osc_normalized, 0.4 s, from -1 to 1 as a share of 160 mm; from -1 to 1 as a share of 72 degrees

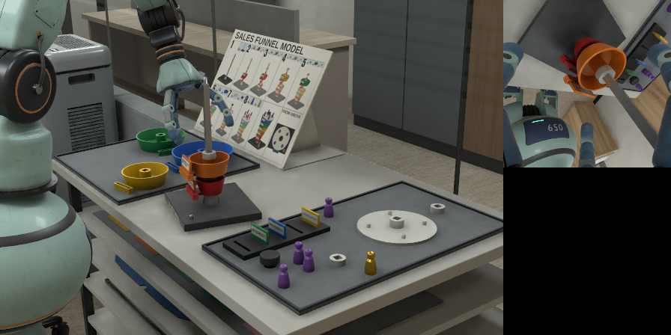R 361 96 940, 2 -45 -89, 2 -89 45, 136, tips 0 -78 146, 65 38 147, -65 37 147. Base. Camera -327 -1188 1389, 51 79 -34, 83 -55 -3

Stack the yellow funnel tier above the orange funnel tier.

[-0.167, 0.608, -0.239, 0.069, 0.010, 0.054, -0.94, 0.000, 0.000, 0.000, 0.000, 0.000, 0.000, 0.000, 0.000, 0.000, 0.000, 0.000, 0.000]
